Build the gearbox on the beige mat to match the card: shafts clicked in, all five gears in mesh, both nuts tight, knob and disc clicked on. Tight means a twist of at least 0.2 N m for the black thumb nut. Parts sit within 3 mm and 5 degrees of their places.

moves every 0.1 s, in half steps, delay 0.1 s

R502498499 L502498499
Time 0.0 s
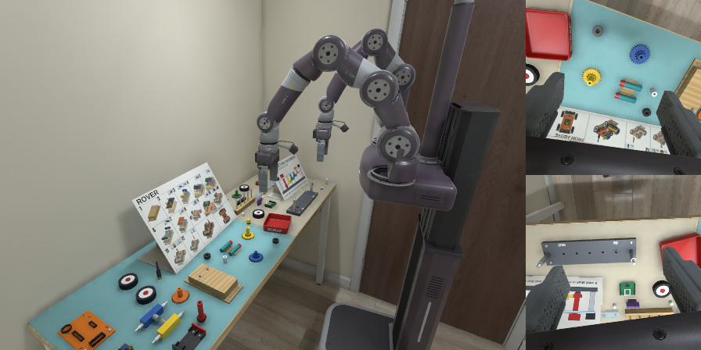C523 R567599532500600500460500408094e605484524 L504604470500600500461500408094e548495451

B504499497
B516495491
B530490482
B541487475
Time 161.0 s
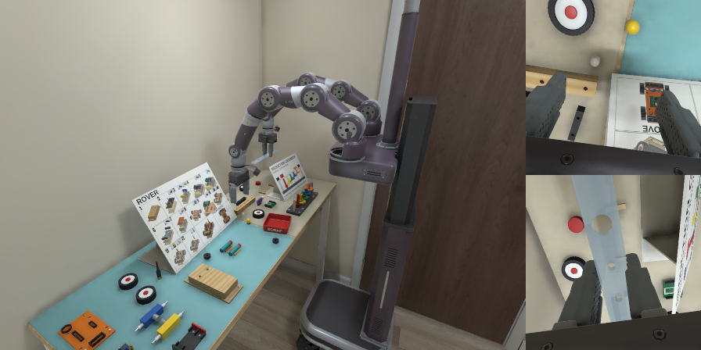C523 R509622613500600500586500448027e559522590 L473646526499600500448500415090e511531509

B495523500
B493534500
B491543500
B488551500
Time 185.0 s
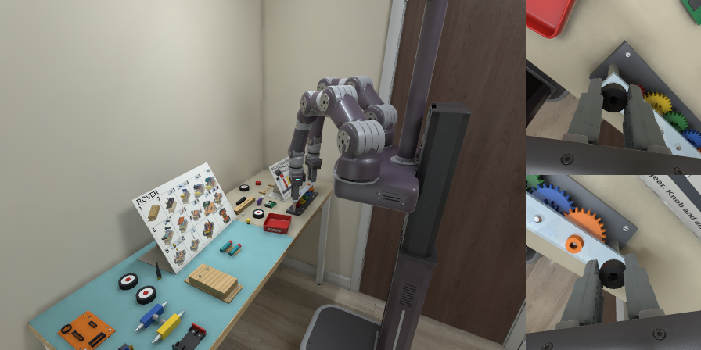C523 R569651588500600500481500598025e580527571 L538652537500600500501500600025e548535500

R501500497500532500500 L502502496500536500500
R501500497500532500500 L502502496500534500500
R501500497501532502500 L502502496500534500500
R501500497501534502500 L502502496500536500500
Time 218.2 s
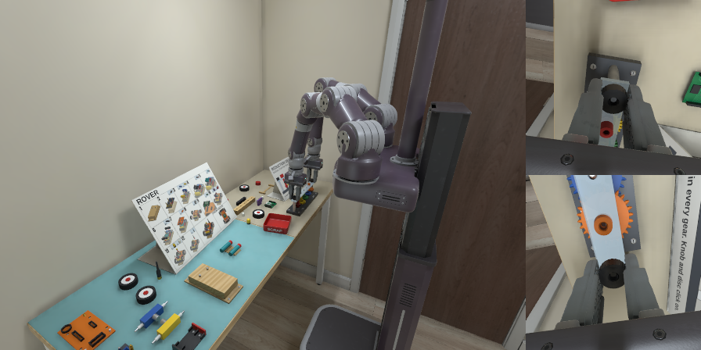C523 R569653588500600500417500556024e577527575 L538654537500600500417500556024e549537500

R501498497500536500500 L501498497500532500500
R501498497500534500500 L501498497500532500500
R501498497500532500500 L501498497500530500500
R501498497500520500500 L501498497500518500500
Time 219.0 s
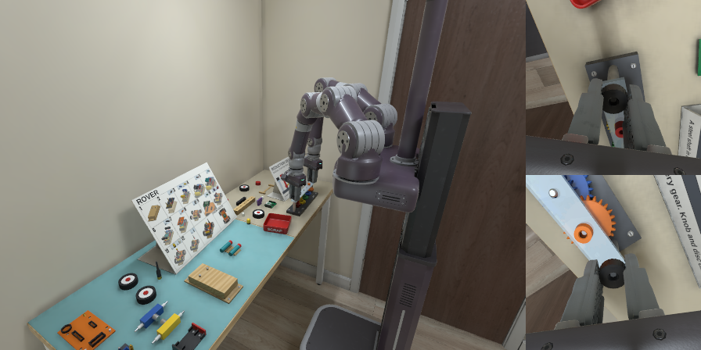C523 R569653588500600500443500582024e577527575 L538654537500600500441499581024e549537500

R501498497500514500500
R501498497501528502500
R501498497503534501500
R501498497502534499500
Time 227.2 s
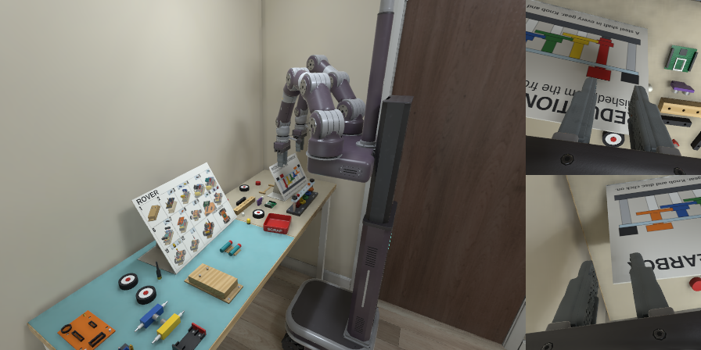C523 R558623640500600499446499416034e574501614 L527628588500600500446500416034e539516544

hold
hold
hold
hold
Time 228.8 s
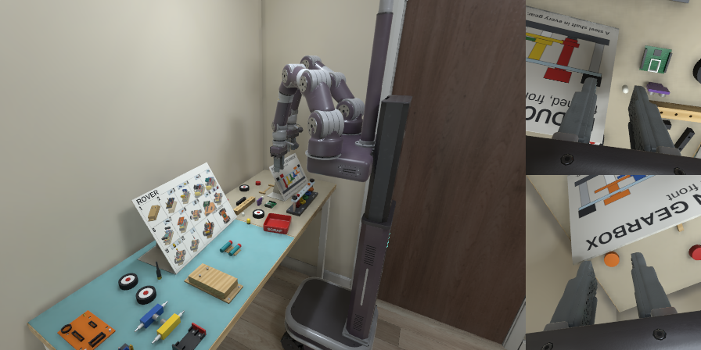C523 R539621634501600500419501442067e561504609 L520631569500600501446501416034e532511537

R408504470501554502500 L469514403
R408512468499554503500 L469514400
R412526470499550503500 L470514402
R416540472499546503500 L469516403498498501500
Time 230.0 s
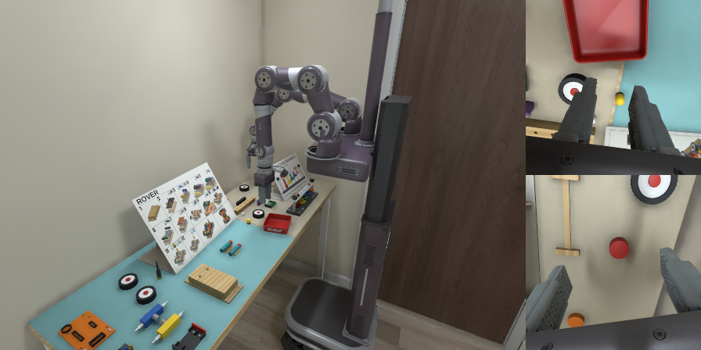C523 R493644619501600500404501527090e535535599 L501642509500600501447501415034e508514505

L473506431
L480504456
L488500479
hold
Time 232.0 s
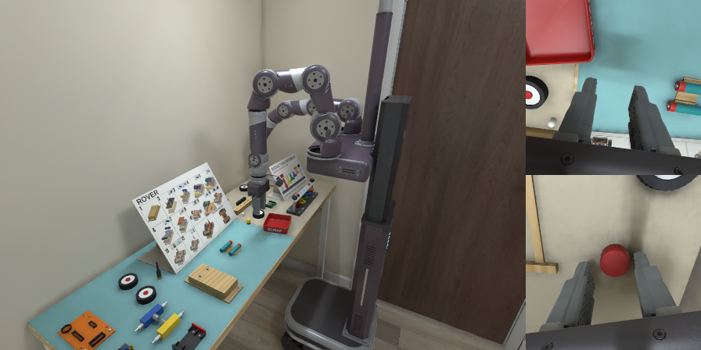C523 R495667625500600499404500528042e535556603 L495644493499600500448500415034e505517491

R500522500
R500506500
hold
R502498499500500500460
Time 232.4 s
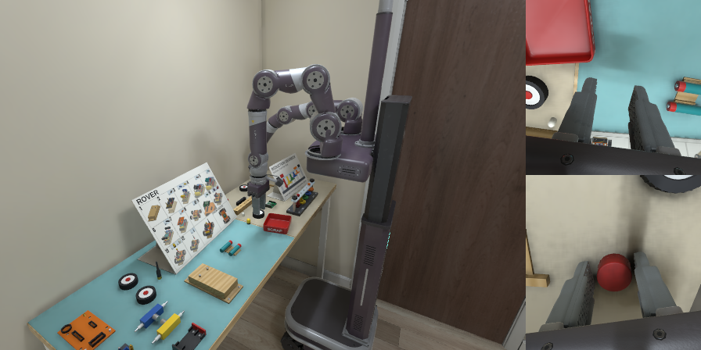C523 R495672625500600500404500528042e536563603 L495644493499600500448500415034e505517491

R502498499500500500460
R502498499500500500469
hold
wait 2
R502468499
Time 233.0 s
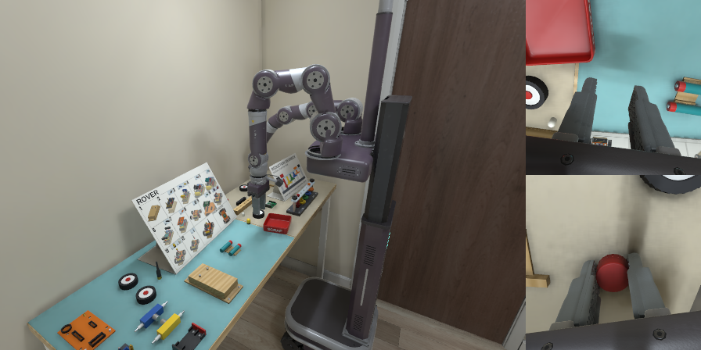C523 R494672625500600500404500528030e536563602 L495644493500600500448500415034e505517491

R502436499
R502410499
R507398496
R513394484499498498500
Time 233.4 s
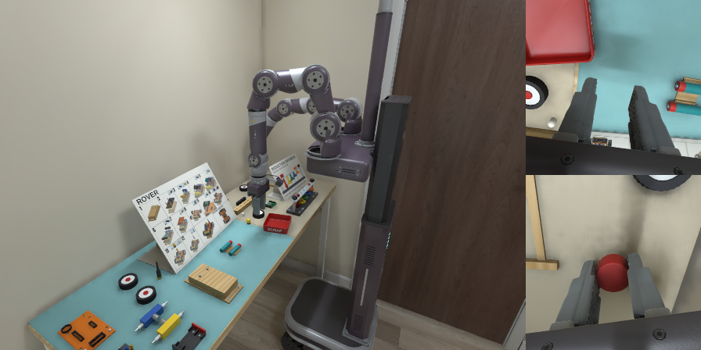C523 R494660625499600500404499528030e535551603 L495644493500600500448500415034e505517491

R522398471499496498500
R530408456499494498500
R540416444499494498500
R546422436499494498500
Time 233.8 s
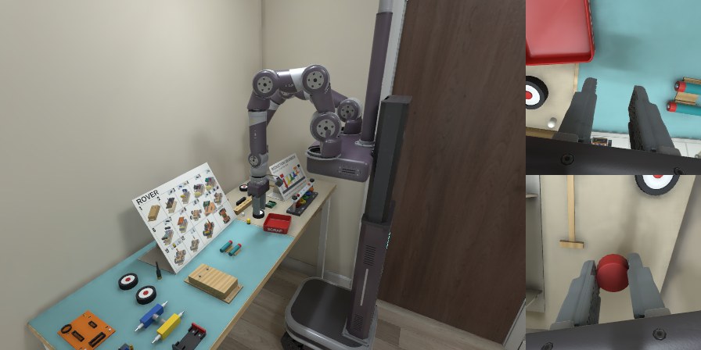C523 R498639619499600501403499526030e538528599 L495644493500600500448500415034e505517491

R548426432498492497500
R550440428498492497500
R556456422498490497500
R559474415499490498500
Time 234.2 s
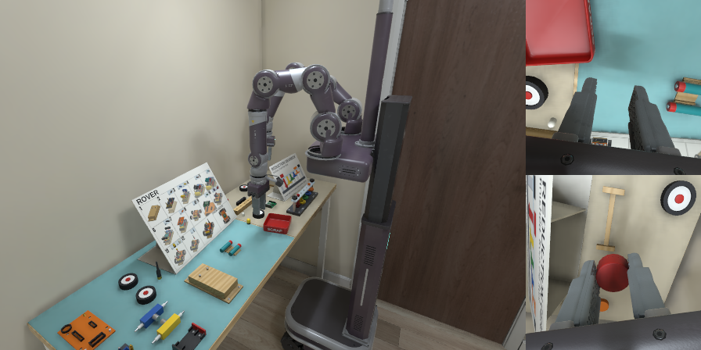C523 R508624605499600501402499520030e544509590 L495644493500600500448500415034e505517491

R559488412499490498500
R558500418499490498500
R554510426497490499500
R544524437497492499500
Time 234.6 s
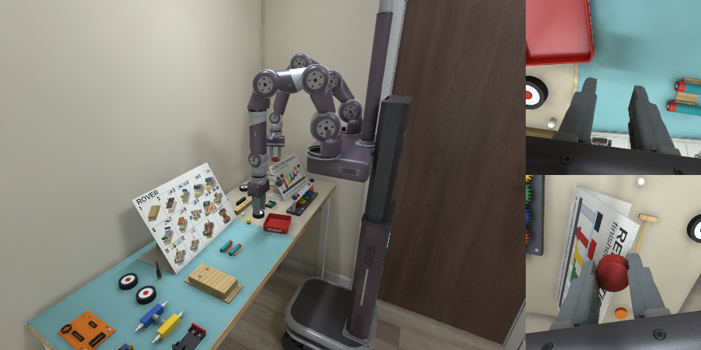C523 R520621587500600501401499513030e548501579 L495644493500600500448500415034e505517492

R540532444499494498500
R537536451500494500500
R535536452498494501500
R535536452498494501500
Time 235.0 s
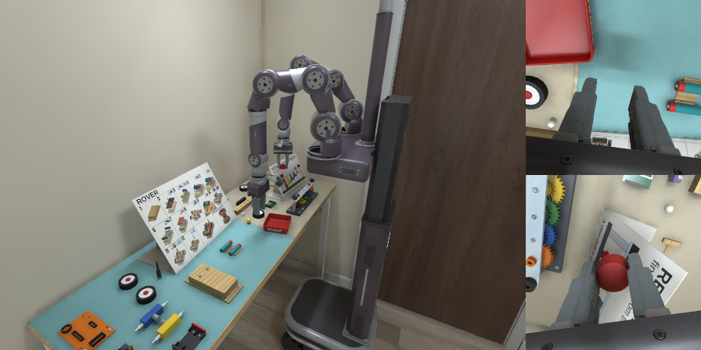C523 R528628575500600501400500508030e545503572 L495644493500600500448500415034e505517492

R537536451
R535534452500496500500
R534534453500494500500
R533536452498494501500
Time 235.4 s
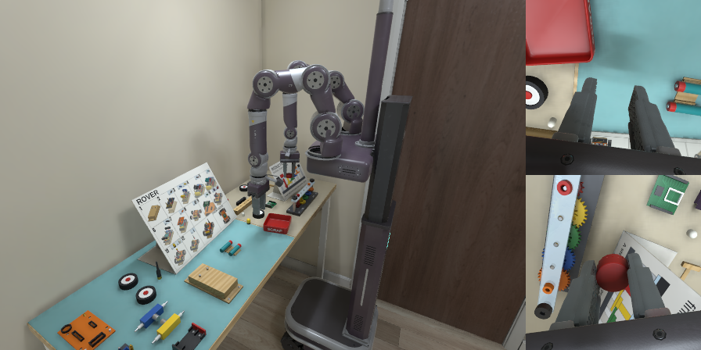C523 R536636564500600500400500504030e541510564 L495644493500600500448500415034e505517492

R534536453498494501500
R533530459497494499500
R527526465497496499500
R515514480
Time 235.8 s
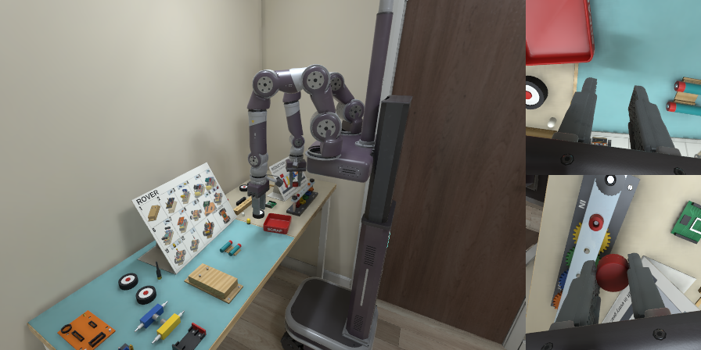C523 R543645553500600500400500499030e538519552 L495644493500600500448500415034e505517492

R508504494
R506500501500500500500
hold
hold
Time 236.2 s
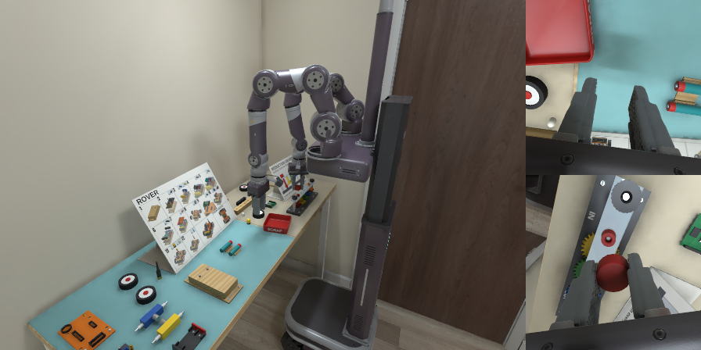C523 R544646551500600500400500499030e538520551 L495644493500600500448500415034e505517492

R502502484
R502508467
R503512469500498500500
R503514479
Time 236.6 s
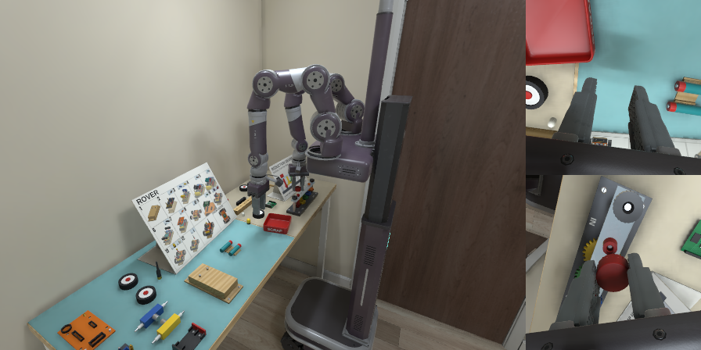C523 R544647548500600500400500499030e539521547 L495644493500600500448500415034e505517492

R503510491
hold
hold
hold
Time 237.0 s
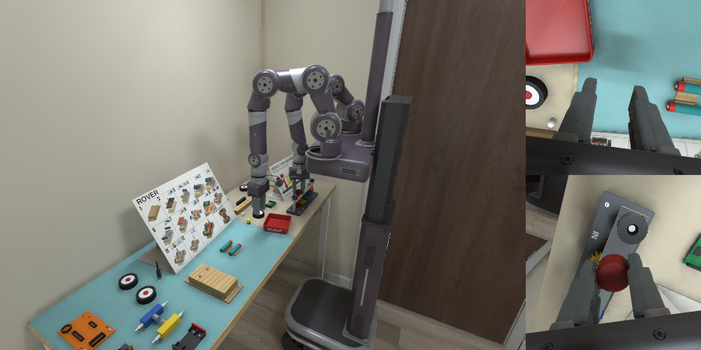C523 R544650545500600500400500498030e538523544 L495644493500600500448500415034e505517492

hold
R503500501
R503502501
R503506501500502500500
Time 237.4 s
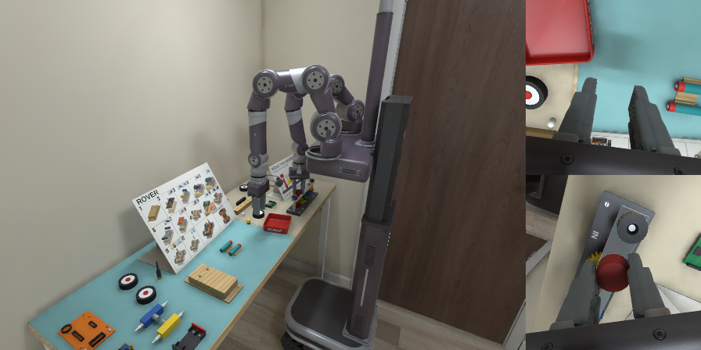C523 R544650545500600500400500498030e538523544 L495644493500600500448500415034e505517492

R503508501
R504508502
R503508501
R503508501
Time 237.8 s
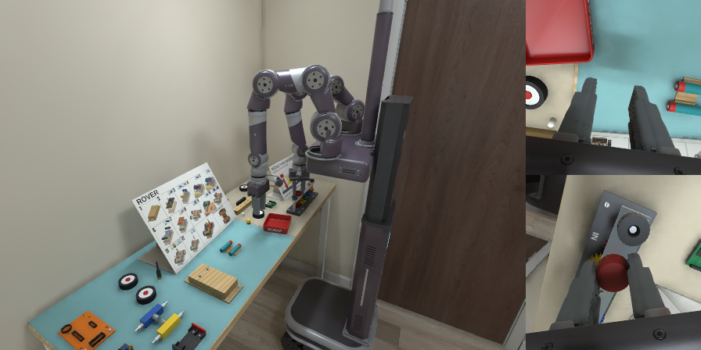C523 R544652545501600500400501499030e538525544 L495644493500600500448500415034e505517492

R503508501
hold
R503498501
hold
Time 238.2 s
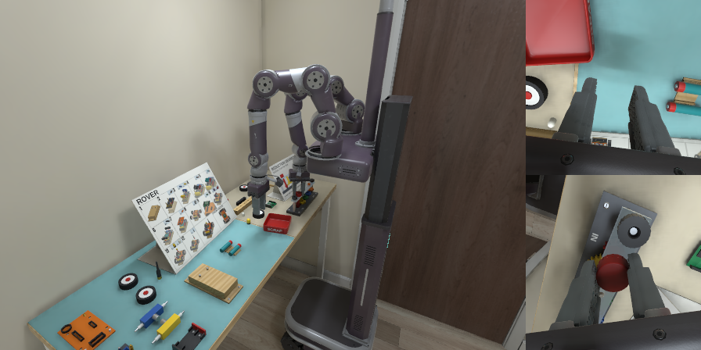C523 R544652545500600500400500499030e537526544 L495644493500600500448500415034e505517492

hold
hold
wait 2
R501500502500500500514
R501498502500500500509
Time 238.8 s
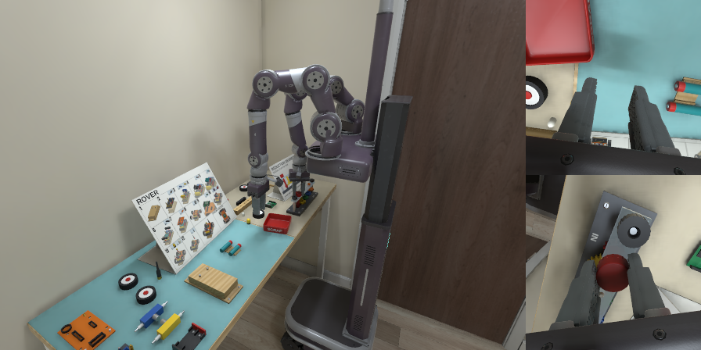C523 R544652545500600500400500499036e537526544 L495644493500600500448500415034e505517492

R503498501
hold
hold
hold
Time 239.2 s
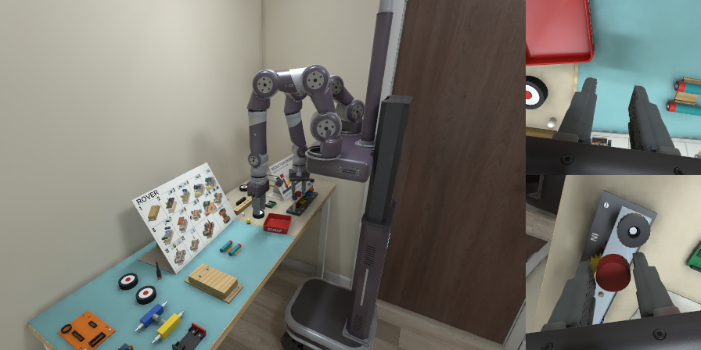C523 R544652545500600500400500499039e537526544 L495644493500600500448500415034e505517492

R503496501
R503478501
R501454502
R501446512
R497450524
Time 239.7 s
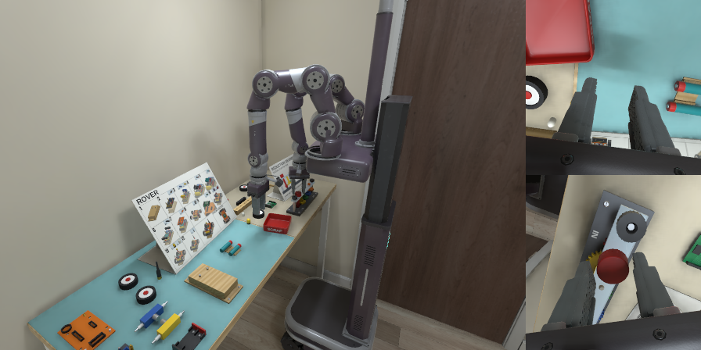C523 R544647545500600500400500499039e539521544 L495644493500600500448500415034e505517492

R488454551500500500500
R480454578500500500540
R476454593500500500540
R474454597502500499540
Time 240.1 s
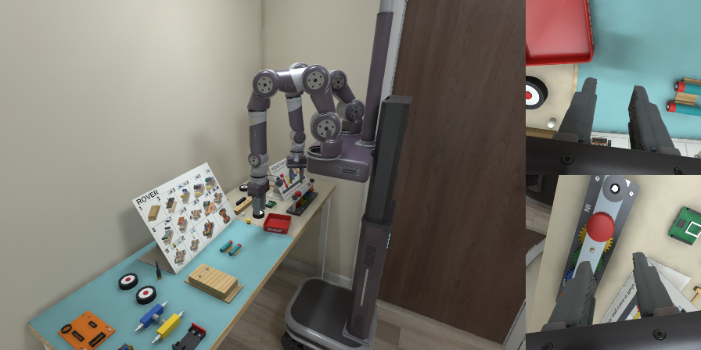C523 R541637556500600499400500499039e542510557 L495644493500600500448500415034e504517492

R475454596502502499540
R475452596502502499540
R474456597500502500539
R474462602
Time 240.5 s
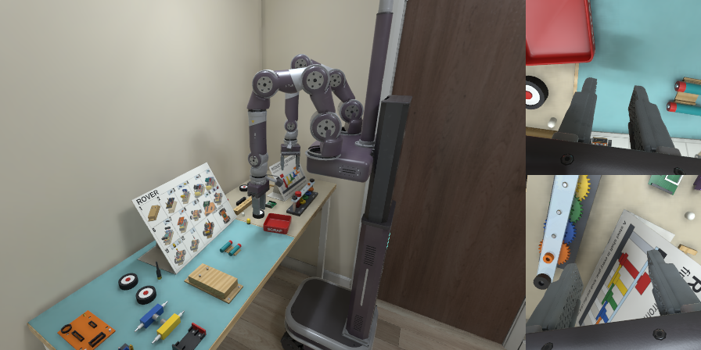C523 R536627576500600500400500500080e547502575 L495644493500600500448500415034e504517491

R478478607
R478490611
R480498610
R481498612503502501500
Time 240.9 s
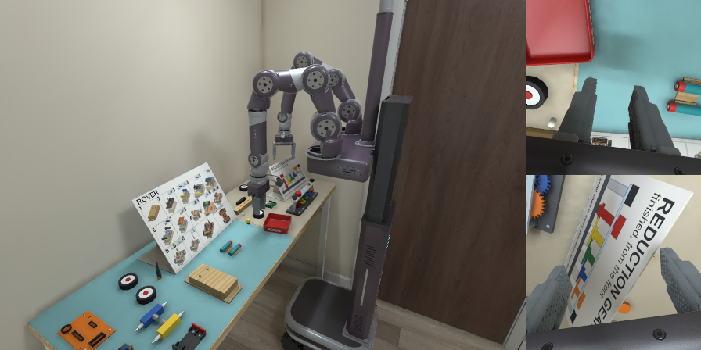C523 R530622599500600499400500500090e553500589 L495644493499600500448500415034e504517491

R484500609
R489500609
R493502611
R496508609
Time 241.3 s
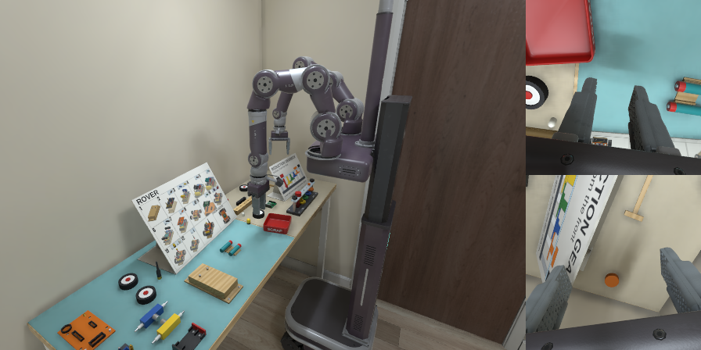C523 R526622623500600499400500501090e555505602 L495644493499600500448500415034e505517491

R505530600
R513558588503502501500
R523576571
R533584557
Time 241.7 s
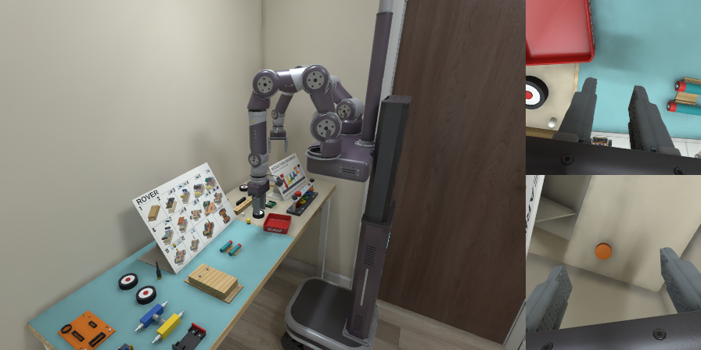C523 R526628644500600499400500502090e556516614 L495644493499600500448500415034e505517491

R535574542
R531556525
R522532512
hold
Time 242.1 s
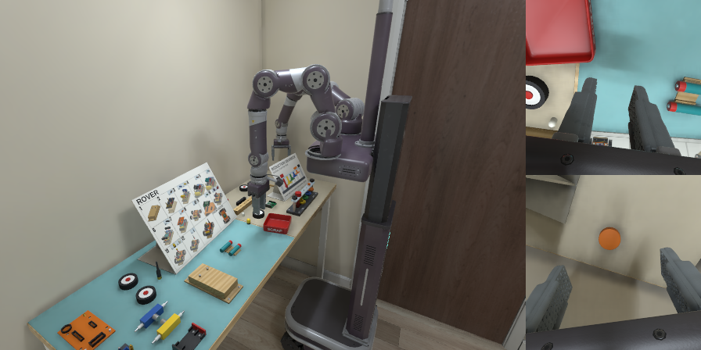C523 R532644654500600499400500502090e558530623 L495644493499600500448500415034e505517491

R502500499
hold
hold
hold
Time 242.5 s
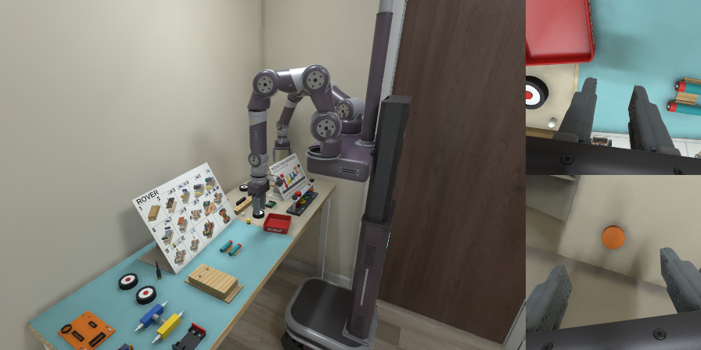C523 R534645654500600500400500502090e559531624 L495644493499600500448500415034e505517491

R502522499500500500460
R502546499500500500460
R500564500500500500474
R501572502
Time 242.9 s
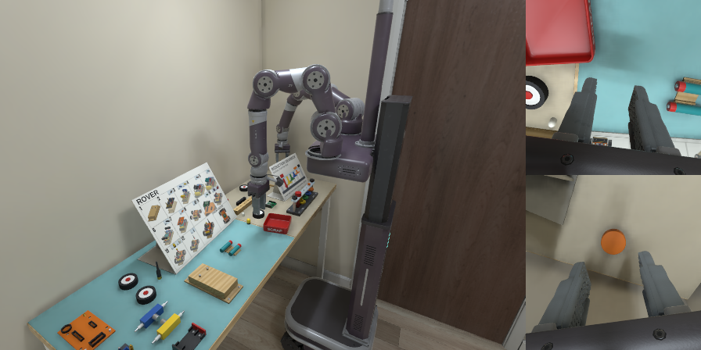C523 R533654655500600500400500502046e557539625 L495644493499600500448500415034e505517491

R502572499
R503568498
R502556499
R502542499
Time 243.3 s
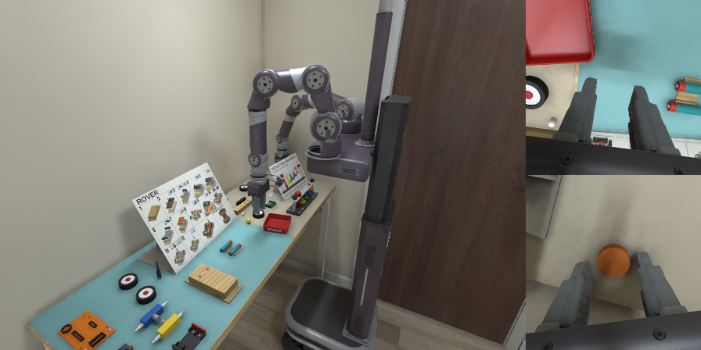C523 R534669655500600499400500502046e557553626 L495644493499600500448500415034e505517491

R501522497
hold
hold
R502498499500500500460
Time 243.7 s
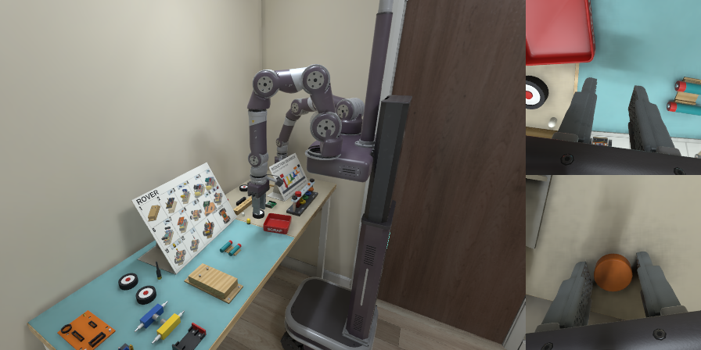C523 R533672655500600500400500502046e557556626 L495644493499600500448500415034e505517491

R502498499500500500460
R502498499500500500460
hold
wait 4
R502464499
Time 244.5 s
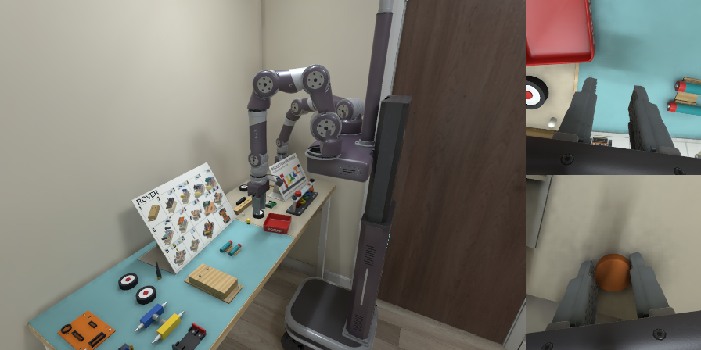C523 R534672655500600500400500502035e557556626 L495644493499600500448500415034e505517491

R502430499
R500404500
R502392496
R505386489
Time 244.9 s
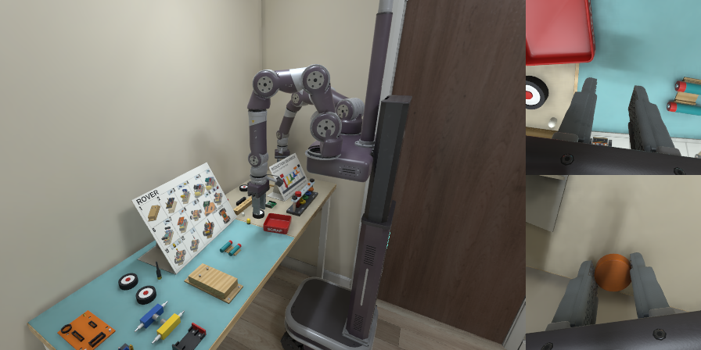C523 R534657655499600500400499502035e557544625 L495644493500600500448500415034e505517491

R508386483
R511388473
R516394463
R525412440
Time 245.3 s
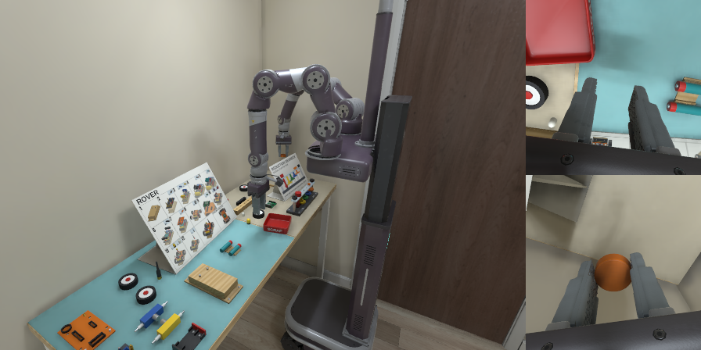C523 R535633650499600501400499502035e560521620 L495644493500600500448500415034e505517491

R533432420
R539460407499498498500
R545482398
R545500395
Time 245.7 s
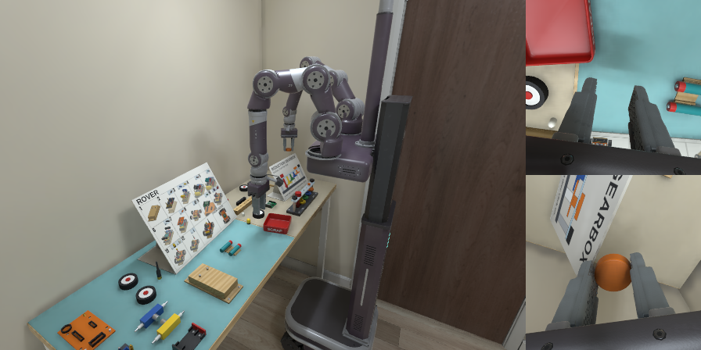C523 R543621633500600501400500501035e565504610 L495644493500600500448500415034e505517491

R544512396497498499500
R541532400
R541550407
R541558410
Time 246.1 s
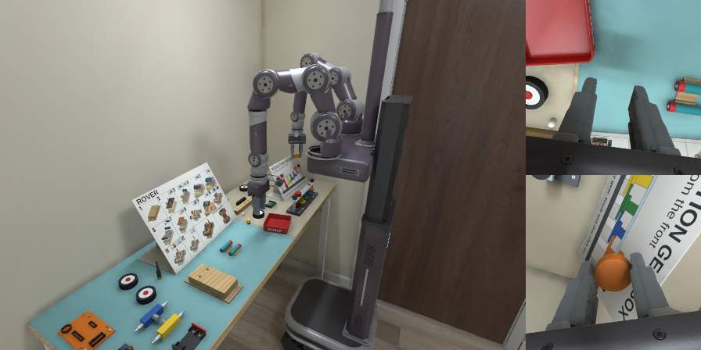C523 R552627612500600500400500500035e564501602 L495644493499600500448500415034e505517492

R537558412
R538558409
R537556412499498503500
R531546428
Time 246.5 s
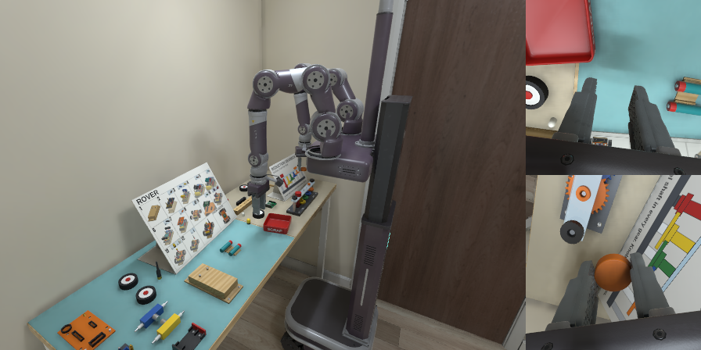C523 R560640593501600500400501500035e554512598 L495644493499600500448500415034e505517492

R523534451498498501500
R514520474
hold
hold
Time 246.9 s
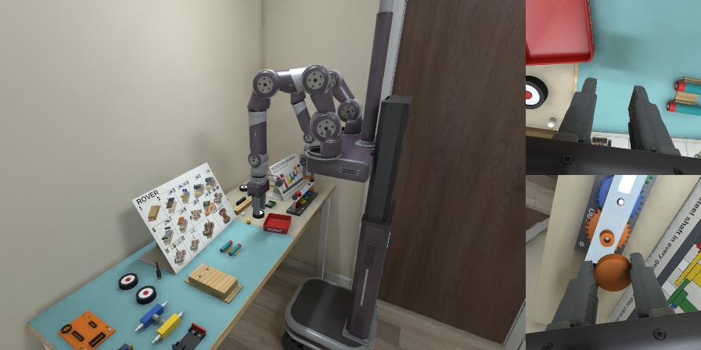C523 R563646584500600500400500499035e547522593 L495644493499600500448500415034e505517492

hold
R503504483
R504510466
R503514469
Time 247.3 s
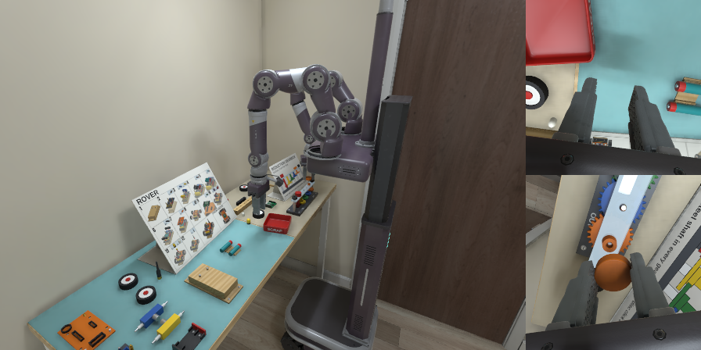C523 R564647582500600500400500499035e546523591 L495644493499600500448500415034e505517492

R502514477
R502510489
hold
hold
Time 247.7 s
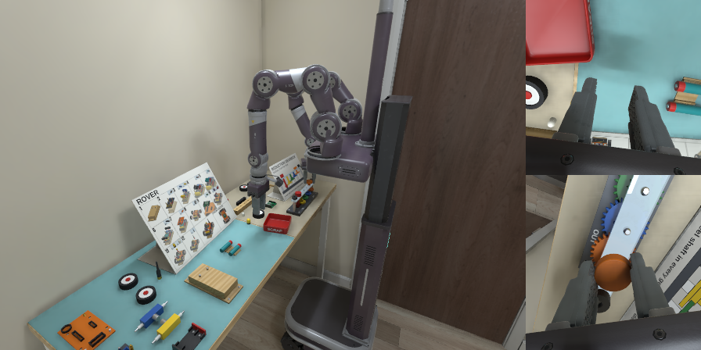C523 R564650578500600500400500499035e543527586 L495644493500600500448500415034e505517492

hold
hold
R502500499
R502504499
R503506501
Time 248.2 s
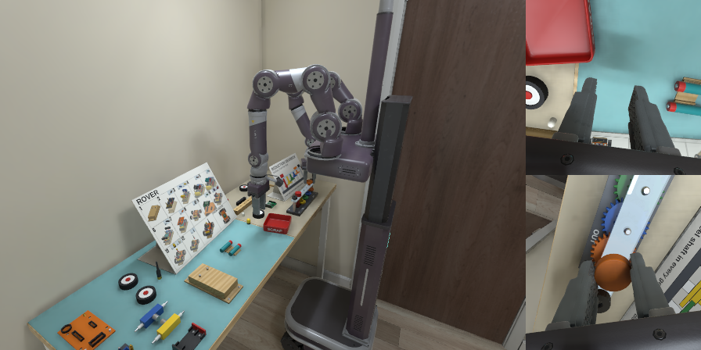C523 R564650578500600500400500499035e543527586 L495644493500600500448500415034e505517492

R503508501
R503508501
R502508499
R502508499
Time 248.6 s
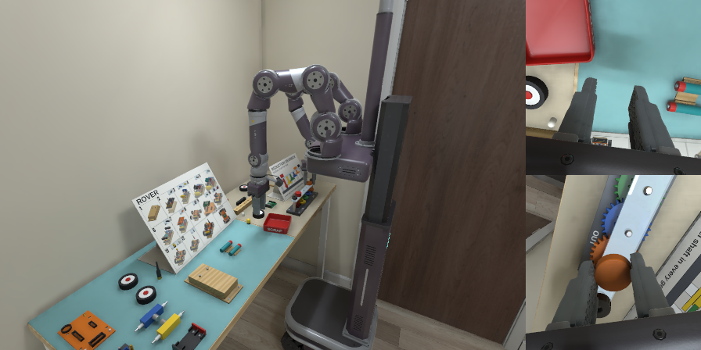C523 R564652578500600500400500499035e542529586 L495644493500600500448500415034e505517492

R502508499
hold
R503498501
hold
